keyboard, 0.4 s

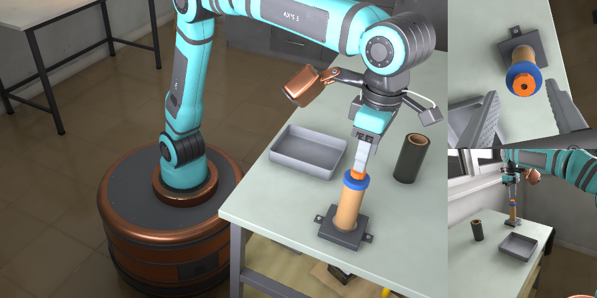R 264 477 576, 0 100 0, -57 0 -82, 50. Camera 686, 0 62 78, 100 1 0

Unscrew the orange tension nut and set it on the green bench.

> f9 s1 e3
